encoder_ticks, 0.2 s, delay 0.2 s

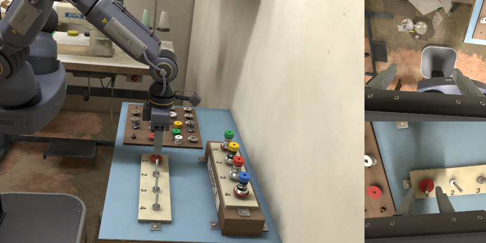R joints 18 35 -1 87 -23 54 -4, 497 -380 914, 0 -1 -100, -3 -100 1, 40. L joints -21 1 -4 105 -19 80 21, 355 206 1124, 0 0 -100, 0 -100 0, 110. Torso joints 531. Base. Camera 430 -1270 1451, 13 88 -46, 99 -9 11
2250,2444,2035,3037,1781,2658,2003,40,1813,2060,1999,3243,1827,2962,2284,110,531,0,0,2048

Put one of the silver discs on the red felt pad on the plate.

2158,2461,2070,2997,1763,2727,2117,40,1813,2061,1999,3243,1827,2962,2284,110,531,0,0,2048
